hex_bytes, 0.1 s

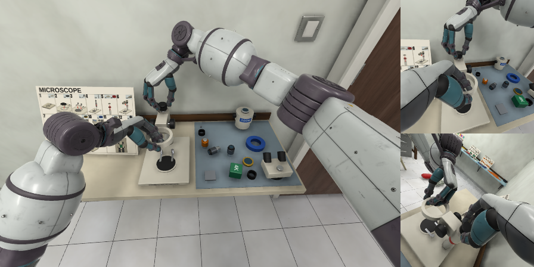R -152 376 581, -3 100 -4, -93 -5 -37, 26, tips 22 33 153, 34 79 155, 8 80 154. L -149 431 406, 57 82 3, 5 0 -100, 5, tips 21 -47 153, 33 -73 154, 9 -73 154. Base. Head -3 43. Camera 1352, 0 68 73, 100 0 0

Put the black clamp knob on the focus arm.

7FF7FE81A800800800E6B800800800800800800800800800800800800800800800FFF800800800800800800800800800800800800800800
